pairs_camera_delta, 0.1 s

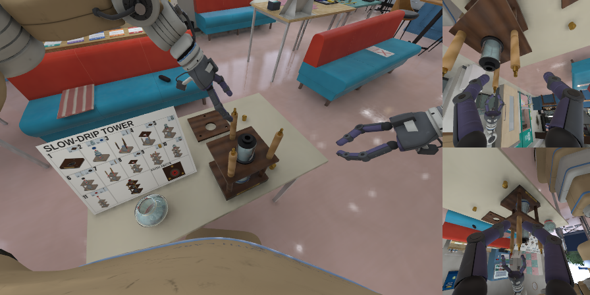R 326 -1 411, -53 30 79, -38 75 -54, 19, tips 0 -18 146, 0 18 147. L 23 -131 463, 58 49 65, 3 -81 58, 98, tips 0 57 146, 0 -57 147. Base. Head 4 54. Camera 634, 0 -58 -81

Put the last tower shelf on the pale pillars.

R: position x=+0 y=+0 z=+0 grip=-1 index index_x=+0 index_y=-1 index_z=+0 | L: position x=+0 y=-1 z=-1 rotation rx=-0.1 ry=+0.0 rz=+0.1 grip=+2 thumb thumb_x=+0 thumb_y=+1 thumb_z=+0 index index_x=+0 index_y=-1 index_z=+0 | base forward=+0 left=+0 turn_left=+0.0 | head pan=+0.0 tilt=-0.1
